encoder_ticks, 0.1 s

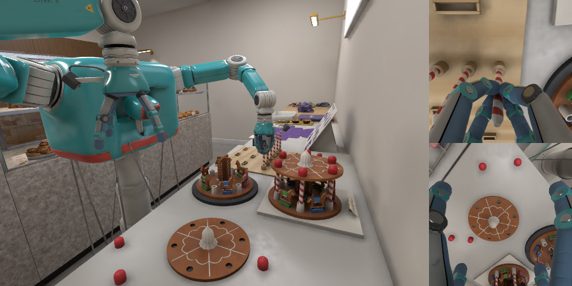R joints 78 71 -51 129 107 -100 -13, 334 -246 1136, 0 -1 -100, 0 100 -1, 126, tips 0 -73 123, 72 0 123, 0 72 123, -72 0 123. L joints 87 65 -104 101 -84 60 0, 459 308 943, 0 0 -100, 64 -76 0, 5, tips 0 7 123, 10 0 123, 0 -11 123, -8 0 123. Torso joints 517. Base. Camera 671 -536 1224, -45 85 -27, 89 45 -5
2930,2859,1463,3520,3260,912,1902,126,0,-73,123,72,0,123,0,72,123,-72,0,123,3042,2783,862,3196,1092,2735,2052,5,0,7,123,10,0,123,0,-11,123,-8,0,123,517,0,0,2048

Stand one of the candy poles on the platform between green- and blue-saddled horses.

2930,2859,1463,3520,3261,912,1902,126,0,-73,123,72,0,123,0,72,123,-72,0,123,3043,2784,862,3197,1093,2737,2052,0,0,-6,115,-9,0,111,0,9,111,12,0,110,517,0,0,2048
